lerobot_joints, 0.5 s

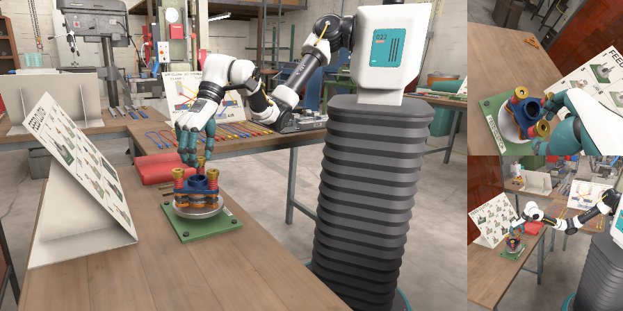R joints 30 23 94 17 -87 10, 561 -382 132, 0 0 -100, 98 -18 0, 39, tips 15 20 124, 24 74 125, 7 73 125, -10 40 66, -21 39 59. Torso joints 397. Base. Camera 1155 -40 373, -87 -37 -33, -40 92 1
{"j1.pos": 30.2, "j2.pos": 23.0, "j3.pos": 94.3, "j4.pos": 16.7, "j5.pos": -87.3, "j6.pos": 10.0, "grip.pos": 40, "thumb_x.pos": 14.6, "thumb_y.pos": 19.9, "thumb_z.pos": 124.0, "index_x.pos": 23.6, "index_y.pos": 73.7, "index_z.pos": 125.2, "middle_x.pos": 6.8, "middle_y.pos": 73.4, "middle_z.pos": 124.9, "ring_x.pos": -10.1, "ring_y.pos": 39.9, "ring_z.pos": 66.0, "little_x.pos": -21.1, "little_y.pos": 38.7, "little_z.pos": 59.2, "t1.pos": 396.5, "forward.pos": 0.0, "left.pos": 0.0, "turn_left.pos": 0.0}

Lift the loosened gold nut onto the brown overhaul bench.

{"j1.pos": 30.0, "j2.pos": 23.3, "j3.pos": 94.6, "j4.pos": 16.9, "j5.pos": -87.3, "j6.pos": 10.1, "grip.pos": 32, "thumb_x.pos": 14.6, "thumb_y.pos": 23.9, "thumb_z.pos": 124.0, "index_x.pos": 23.6, "index_y.pos": 69.7, "index_z.pos": 125.2, "middle_x.pos": 6.8, "middle_y.pos": 69.4, "middle_z.pos": 124.9, "ring_x.pos": -10.1, "ring_y.pos": 39.9, "ring_z.pos": 66.2, "little_x.pos": -20.8, "little_y.pos": 38.7, "little_z.pos": 59.2, "t1.pos": 396.5, "forward.pos": 0.0, "left.pos": -0.2, "turn_left.pos": 0.0}
